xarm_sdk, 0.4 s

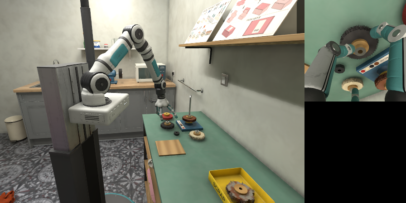R 364 426 914, 12 3 -99, 97 21 12, 142, tips 0 -14 147, 51 -16 146, 65 90 134, -65 90 134, -51 -17 147. Base. Camera 493 -767 1413, -17 94 -30, 98 18 0
arm.set_servo_cartesian([364.5, 425.7, 913.8, 173.2, -0.3, 102.4])
arm.set_gripper_position(762)
arm.move_thumb(0.0, -14.3, 146.7)
arm.move_index(50.6, -16.1, 146.4)
arm.move_middle(65.5, 89.8, 134.3)
arm.move_ring(-65.3, 89.8, 134.0)
arm.move_little(-50.5, -16.7, 146.9)
base.move(0.0, 0.0, 0.0)

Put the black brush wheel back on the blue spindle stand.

arm.set_servo_cartesian([333.7, 416.1, 885.6, 173.6, -0.3, 102.1])
arm.set_gripper_position(761)
arm.move_thumb(0.0, -14.2, 146.7)
arm.move_index(50.6, -16.9, 146.4)
arm.move_middle(65.4, 89.8, 134.4)
arm.move_ring(-65.2, 89.7, 133.8)
arm.move_little(-50.4, -16.8, 147.0)
